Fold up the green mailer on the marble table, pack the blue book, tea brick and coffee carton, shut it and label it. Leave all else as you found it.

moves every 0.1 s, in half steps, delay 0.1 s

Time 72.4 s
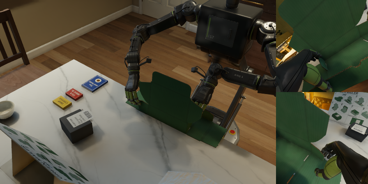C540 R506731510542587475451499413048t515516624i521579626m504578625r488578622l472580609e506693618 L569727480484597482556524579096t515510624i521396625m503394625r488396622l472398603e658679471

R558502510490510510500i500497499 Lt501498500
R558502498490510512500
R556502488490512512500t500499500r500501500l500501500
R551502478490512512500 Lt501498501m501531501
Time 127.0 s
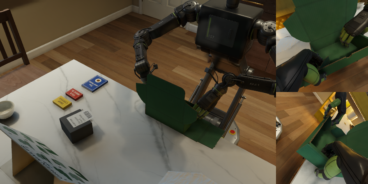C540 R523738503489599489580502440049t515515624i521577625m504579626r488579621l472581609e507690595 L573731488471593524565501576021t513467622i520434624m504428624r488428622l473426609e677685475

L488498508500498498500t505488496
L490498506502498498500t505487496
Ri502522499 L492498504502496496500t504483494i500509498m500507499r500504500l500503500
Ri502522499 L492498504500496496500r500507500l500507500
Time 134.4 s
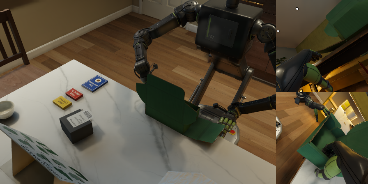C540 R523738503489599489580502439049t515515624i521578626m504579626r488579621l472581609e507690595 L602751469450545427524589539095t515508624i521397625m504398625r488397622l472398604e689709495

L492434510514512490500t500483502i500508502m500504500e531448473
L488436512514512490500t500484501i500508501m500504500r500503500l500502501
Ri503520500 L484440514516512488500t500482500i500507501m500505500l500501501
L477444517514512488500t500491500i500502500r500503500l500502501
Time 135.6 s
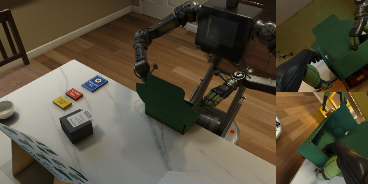C540 R523738503489599489579502439050t515515624i521579625m504579626r488579621l472581609e507690595 L585722485450577460556564552078t515500625i521406624m504406626r488406622l472405607e690692482

L538500447517518476500i500502502m500502500
L544504435519518473500i500504503
L530502437521516473500i500504502
Ri501519500 L512498444519518475500i500503501
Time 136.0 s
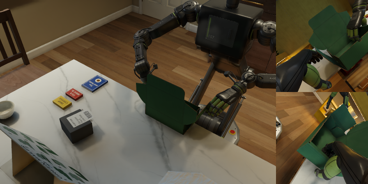C540 R523738503489599489579502439050t515515624i521579625m504579626r488579621l472581609e507690595 L593722475461589476573546551076t515499625i521407625m504408626r488407622l472406608e701676481

L501496452513520478500
L497498462509524482500i500500499
L497500470500530488500
L495502474496534494500i500498500
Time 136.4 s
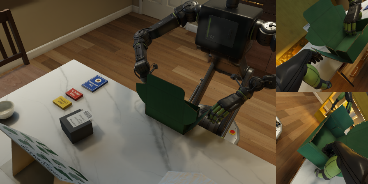C540 R523738503489599489580502439050t515515624i521579625m504579626r488579621l472581609e507690595 L593721466471595489586531541074t515498625i521410626m504408626r488407622l472406608e702667480

L497504476494536496500i500498500
Ri502519500 L495504478492534496500e484464488
L495504480492530498500e478462485
L495502482494528498500e482478489
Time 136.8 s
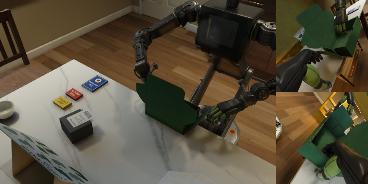C540 R523738503489599489580502439049t515515624i521579625m504579626r488579621l472581609e507690595 L593722461471595492594530516075t515498625i521408625m504408626r488407622l472406608e700660478

L496502488496520498500e488494494
L498500496498510500500
hold
hold
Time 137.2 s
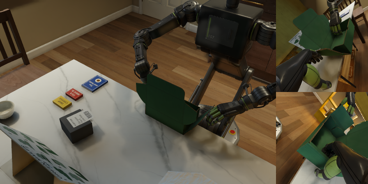C540 R523738503489599489580502439049t515515624i521579625m504579626r488579621l472581609e507690595 L592722459471595492595530504075t515498625i521408625m504408626r488407622l472406608e698657476

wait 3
L498502500i500501500
hold
hold
Ri502518500
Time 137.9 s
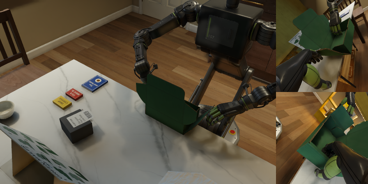C540 R523738503489599489580502439049t515515624i521579625m504579626r488579621l472581609e507690595 L592722459471595492595530504075t515498625i521409625m504408626r488407622l472406608e698657476

L498500498
L494498500
L478490511496506496500
L457480523490512494500r500501500
L447476528488514494500t500496500i500503500m500501499
L447478530488514494500t500491500i500505500m500503499r500502500l500502501
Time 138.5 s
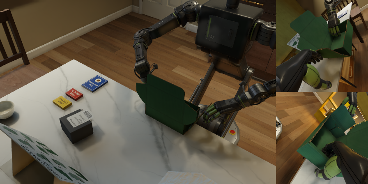C540 R523738503489599489579502439049t515515624i521578625m504579626r488579621l472581609e507690595 L588720462473596490596527499075t515498625i521409625m504408626r488407622l472406608e694656474

L447488528486516496500t500484500i500508500m500504499
L445500526484520498500i500507500m500505500r500503500l500503501e442490484
Ri501518501e504508496 L443508524484522498500t500504500i500498500m500501501
L445512522482522499500t500506500i501497500m500503501r500505500l500504501
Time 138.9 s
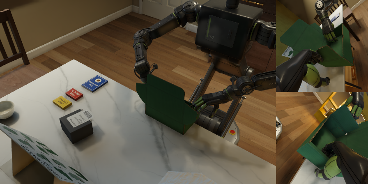C540 R523738503489599489580502439049t515515624i521578625m504579626r488579621l472581609e507690595 L576717468474595483596523484055t515485625i520417625m504412625r488410622l472409608e682654470

Ri501518500 L451520517478524503500i501492500l500502500
Ri501519499 L462530509476526505500t500499500i501493501m500505500r500505500l500505500
L472530499476526505500i501499500m500500499l500503500
Ri502520499 L478528493474524505500t500491499i500508499m500500499r500505500l500505500
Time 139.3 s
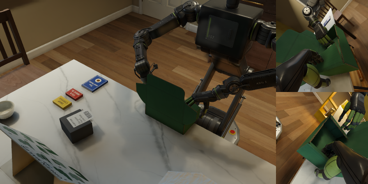C540 R523738503489599489580502439049t515515624i521578626m504579626r488579621l472581609e507690595 L565720471469591473591520463059t515491625i520417625m504415626r488415622l472413609e671654468

R502532502 L482526491472520503500t501483498i500513499m500502500
L486524492470516503500t501480497i500515499m500505500r500506500l500505500
L490520490472512501500t501479495i500513498m500509499
L492518488476508499500t501483496i500514498m500508499r500509500l500509500
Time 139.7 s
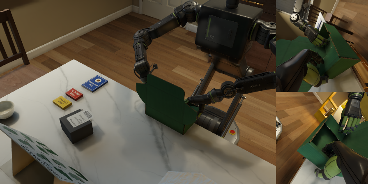C540 R523738503490599489580502439050t515515624i521579625m504579626r488579621l472581609e507690595 L561725470461583460583512446040t516478624i521427625m504418625r488420622l472418609e667658468

L492516490482506497500i500514498m500508499r500510500l500510500
L494516494486504496500i500513498r500509500l500509500
L494514494488504494500t501488498i500509498
L494514494490504494500t501490499i500507499m500502500r500505500l500504500
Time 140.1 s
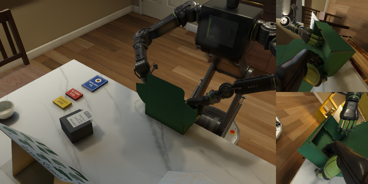C540 R523738503489599489579502439050t515515624i521579625m504579626r488579621l472581609e507690595 L560727468461577449580502441026t516473622i521436624m504427624r488430622l472429609e666661468

L494510494494502496500t501495500i500502500m500501501
Lt500499500i500499501m500499501
Lt500501500i500498501
L498506496500500500500t500502500m500498500
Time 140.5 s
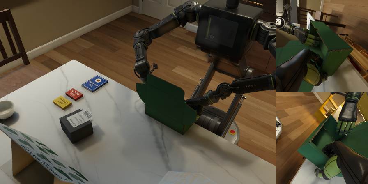C540 R523738503489599489579502439050t515515624i521579625m504579626r488579621l472581609e507690595 L560728468462575446579496439025t516473623i521438624m504428625r488435622l472432609e664661468

Lt500502500i500499500m500498500
Ri502518500 Lt500502500i500499500
Lt500499500
L502508494498500494500t500490499i500506499m500502500
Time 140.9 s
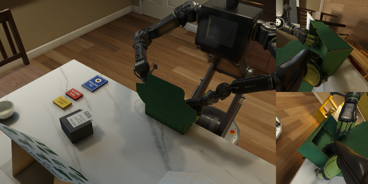C540 R523738503490599489580502439050t515515624i521579625m504579626r488579621l472581609e507690595 L560729468462575446579496439031t516477624i521436625m504426625r488435622l472433609e664662468

L502514492494502490500t501480495i500511497m500506499
L502518492492504488500t502475492i499514495m500507498
Ri503518499 L502518494492504488500
L502520496492502488500t503477492i499514496m500506499r500504500l500504500
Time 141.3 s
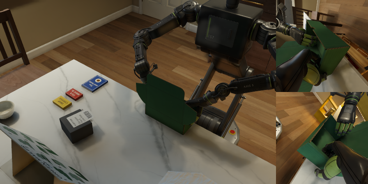C540 R523738503489599489580502439050t515515624i521579626m504579626r488579621l472581609e507690595 L560730467465575444578490438020t515470623i521440624m504431624r488435622l472433609e662660468

L502524494494502490500t504478493i500515496
hold
Lt503477492
R506534500 L506522490506500502500
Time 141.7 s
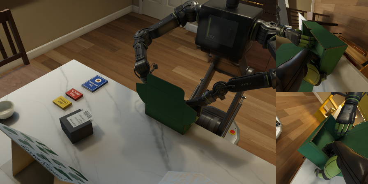C540 R523738504489599489579502439050t515515624i521580625m504579626r488579621l472581609e507690595 L560730467467574441575483437017t515471623i520440624m504436623r488439622l472436609e659658468

Ri502516500 L508520490510500510500
L508518488512500514500
R504534502 L508516488512500514500
L506514488512500514500
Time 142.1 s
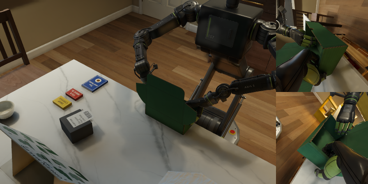C540 R523738503489599489579502439050t515515624i521579625m504579626r488579621l472581609e507690595 L560730467460573445576493435016t513469623i520439625m504437623r488439622l472437609e664661468

Ri503517501 L506514490512500516500
L506510490512500516500
L506510490510500514500t505479493i500520493m500503500r500501500l500502500
Ri503517500 L504508490508500510500i500523492m500504500r500504500l500504500
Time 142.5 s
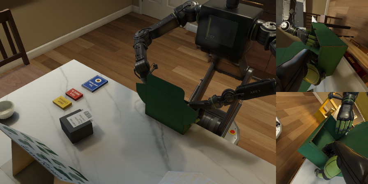C540 R523738503489599488579501439050t515515624i521579626m504579626r488579621l472581609e507690595 L561730467450572451575508435014t512466622i520437626m504437623r488439622l472437609e670665469

L502508492504500506500
Lt506480493i498525491m501504499
Lr500505498
R504534502
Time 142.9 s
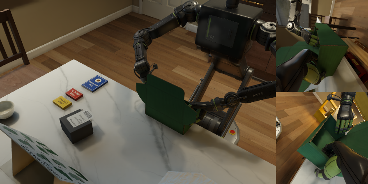C540 R523738503490599488579501439050t515515624i521579626m504579626r488579621l472581609e507690595 L561730466445570453574515435012t513465622i523437626m504439624r488441622l472440609e672667469

hold
L502508490502498500500
L502508490508498504500
L502506490514498510500
Ri502518499 L504506490516498514500t508479492m500502499r501504499
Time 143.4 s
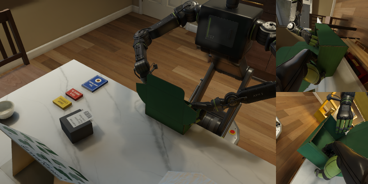C540 R523738503489599489579501439050t515515624i521579626m504579626r488579621l472581609e507690595 L561730467444570455574517435012t512466622i519438626m505439624r487442622l472441609e672667469

L504506490516498514500
L502504490510498510500
hold
Lt510479492m500504498r500507497
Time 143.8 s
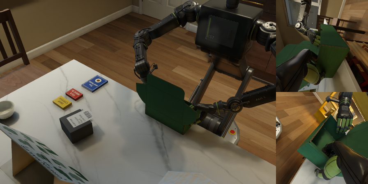C540 R523738503489599489579502439050t515515624i521579625m504579626r488579621l472581609e507690595 L562730466438568461572530437011t511465622i519439626m505438624r488440623l472441609e674669470

hold
hold
hold
L500506494496498490500t505489497i501512496m500502499r501504499
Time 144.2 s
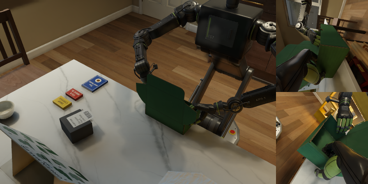C540 R523738503489599489579502439050t515515624i521579625m504579626r488579621l472581609e507690595 L562730466438568461572530437011t511465622i519439626m505438624r487440623l472441609e674670470

Ri502517500 L496506496489498480500t500501500i500501500m500500501r501500500
L496508496487498476500t500502500i500498500m500498500r500497500l500498500
L494510498487498474500t500504500i499496500m500495500r500496500l500495500
L494510498485498474500t501507501i499489499m500491500r500492499l500492500
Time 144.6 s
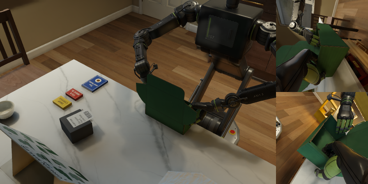C540 R523738503489599489579502439050t515515624i521579625m504579626r488579621l472581609e507690595 L561730467446571456575517436015t511467622i520437627m505438624r488440623l472440609e671666469

L494506502485498474500t503510502i501491499m500492501r500492499l500491500
L496504502485498476500t503508502i502494498m500497501r500493499l500491500
L496504502487498476500t502506501i502496498m500497501r500493500l500492500
L500508504501498476500t501503500i502498498r500496500
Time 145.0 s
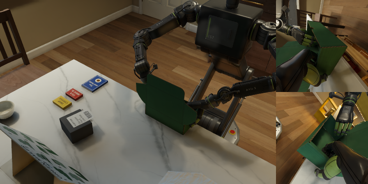C540 R523738503490599489580501439050t515515624i521579625m504579626r488579621l472581609e507690595 L560732467461575446577494436033t514476624i520426626m504429625r487431622l472430609e663660468

Re506508496 L502508504515498478500i501500499e456452503
Ri502517501 L502508502521496479500i501502500e462462505
L502510502521494479500i500503500e474488503
L504510504523494479500i500504500e482506501
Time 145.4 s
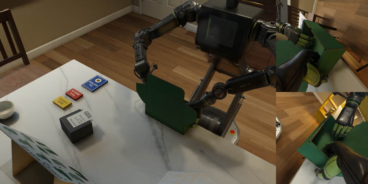C540 R523738503490599489580501439050t515515624i521579625m504579626r488579621l472581609e507690595 L561734468475584451576486437038t514479624i521424624m504428625r487427622l472425609e654652468

L502510504523496481500i500504500e480510503
Ri501517500 L502512504523496481500i500504501
L502510506523496481500t501496500i500498501m500505500r500505500l501505500
Ri501518499 L502504502514498490500i500496501
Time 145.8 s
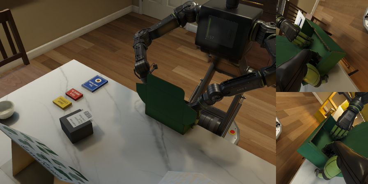C540 R523738503490599489580501439049t515515624i521578626m504579626r488579621l472581609e507691595 L562737470490593465576484437036t515479624i521427624m504427625r487427622l472425609e649654469

R502532502 L504506498506498498500r500505500l500505500
L506504494504500502500t500497501m500499500r500505500l500505500
Ri502517499 L506504494t500497501r500505500l500505500
L506504494502500502500t500497500r500505500l500505500
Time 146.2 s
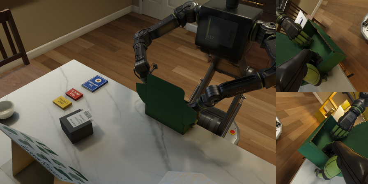C540 R523738503490599489580501440050t515515624i521579626m504579626r488579621l472581609e507690595 L562737470494596472576487437032t515475624i520426625m504430626r487433622l472431609e649657469

R504530502 L506504496502498502500t500494500r500500499l500505500
L506504496502498502500t500494500r500500499l500505500
R504530502 L506504494502500502500l500505500
L506504496504500506500t500496499i500502500m500502499r500499500l500496500
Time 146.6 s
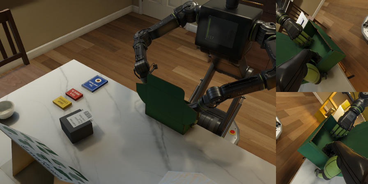C540 R523738503490599489580502439050t515515624i521580625m504579626r488579621l472581609e507690595 L563737470492596474577489437029t515470625i520424625m504429626r487433622l472437609e651658469

L504502496508500510500t501486495i500509499m500506498r501501500l500491500
L504500494512500514500t502476490i500515497m500509497r501504499
Ri502516501 L504498494516498516500t503474489i500514497m500510497r501506499
L504496496517498519500t503475489i500514497m500511497r500506498l500499500
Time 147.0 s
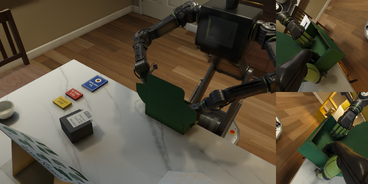C540 R523738503490599489580502439050t515515624i521580625m504579626r488579621l472581609e507690595 L563737469485597479577498436023t515466624i521427625m504429625r488432622l472432609e656662468

Ri501516501 L504494496517500521500m500511497r500507498l500501500
R504532504 L502492498517500523500r500507498
L500490498517500521500t504478491l500502500
Ri501518500 L498490500510500512500t504478491e512514504
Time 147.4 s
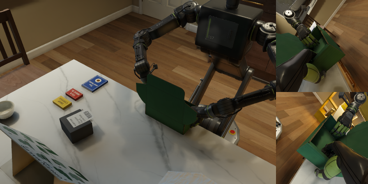C540 R523738503490599489580502440049t515515624i521578626m504579626r488579621l472581609e507690595 L564737469472595492576517437013t515462622i521434624m504434624r487435621l472431609e663672469

Lt504478491m500506498r501506498l500502500
Lt504478491m500506498
Ri501519500 Li500506498m500507498r501506498l500502500
Lr500506498
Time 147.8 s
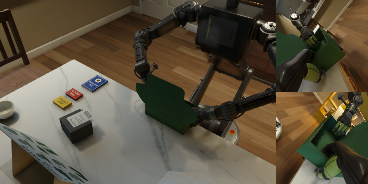C540 R523738503490599489580502440049t515515624i521578626m504579626r488579621l472581609e507690595 L565737468467594495575523438009t515461622i521436624m504436624r488436621l472433609e665674470

Ri501519499
Ri501520499 Lt504478490
Lt504477490r500505498l500502500
L494490504498498504500t504479492i499503500
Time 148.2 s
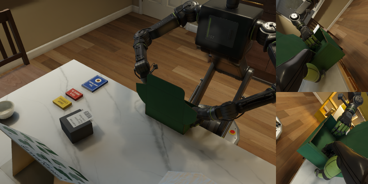C540 R523738503490599489580502440049t515515624i521578625m504579626r488579621l472581609e507690595 L565737468467594495575523438007t515460622i521438623m504438624r488437621l472434609e665674470

L492490504490498510500t503482493i500501500m500503499
L492490504480496513500t503485494
Ri502520500 L490488504476496515500t502487495i500501500m500501500r501503499
L490488502476496515500t501488495i500501500
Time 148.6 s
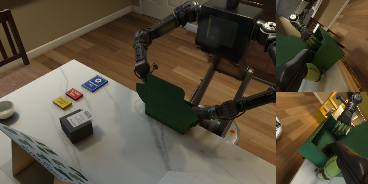C540 R523738503490599489580502440049t515515624i521578625m504579626r488579621l472581609e507690595 L565737468463592487575521437006t516460623i521439623m504439624r487438621l472435610e667673470

L490488502474496515500t499488496i499500500l501501500
L490488502473496517500t498489496i500499500m501500500
L490488500473496517500t497489496e496464494
L490490504476498515500t499485494i500501500m500502499r500500501l500502499e474434489
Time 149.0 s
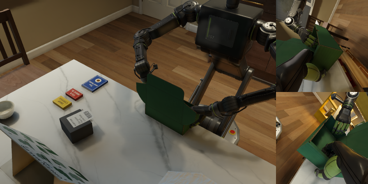C540 R523738503490599489580502439052t515515624i521584626m504579626r488579621l472581609e507690595 L564736467455584469575517436007t518461624i520439623m504439624r488438621l473435610e670671470

Ri502511500 L488490506480498513500t499486495e450410490
Ri502507500e504506496 L492490504482498513500i500501500e444416496
Ri502505500 L492488500484500512500r500502499e454436501
Ri501503500 L494490498490498506500m500501500l500500501e478470501
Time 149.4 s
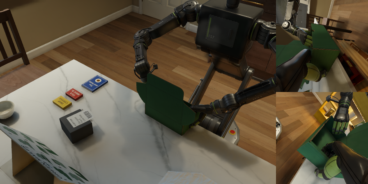C540 R523738503490599489580501439054t515515624i521588626m504579626r488579621l472581609e507690595 L563735467449573456575513435008t519462624i520440623m504439624r488438622l473436609e663655468

Ri501502500 Lt497485495e494492500
Ri502500500 Lm500502500r500501500l500501500
Ri502498500 Lt496487495l500502499
Ri502497500 Lt498481492i500503499m500504498r500502499l500503499
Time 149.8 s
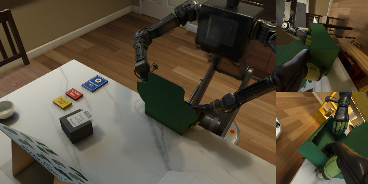C540 R524738503490599488580501439054t515515624i521587626m504579626r488579621l472581609e508689595 L563735466448571452575511435006t519461624i521439623m504439625r488438621l473436610e660652468

R498532508i502496501 Lt499475488i500507498m500506497r500504499
Ri502495501 Lt499474487l500502500
Ri501494501 Lt499473487i500507498m501507497
Ri501493501
Ri501492501 Lr500504499l501503499
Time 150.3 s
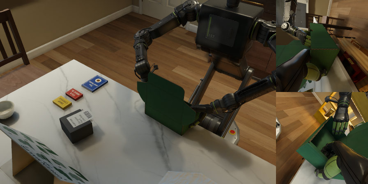C540 R524738502490599488580500439053t515515624i521585625m504579626r488579621l472581609e508689594 L563735466448571452575511435005t518460624i521441623m504439624r488438622l473436609e660652468

R496534510i501491501
Ri501491501
R494534512i501490501 Ll500502500
R494528512508502508500t501503499i500497500m500499499
R496512512512506510500t501507499i500496499m500498499
